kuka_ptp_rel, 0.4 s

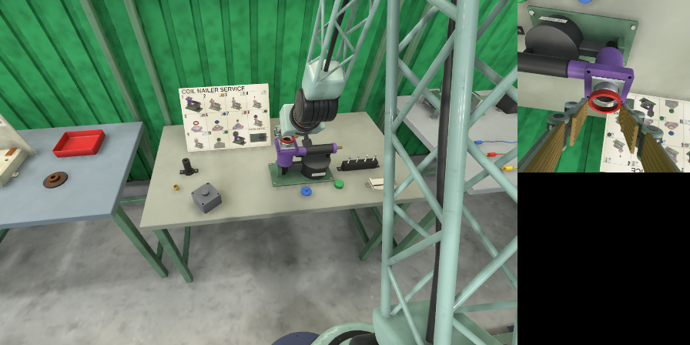R joints 1 31 136 0 -28 0, 775 -9 239, 65 -1 -76, 1 100 0, 56. Torso joints 146. Camera 59 200 815, 67 -9 -73, -13 -99 0

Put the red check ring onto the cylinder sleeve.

PTP_REL {A1 -0.03, A2 1.04, A3 0.43, A4 0.16, A5 -1.99, A6 -0.17}
GRIP(50.3)
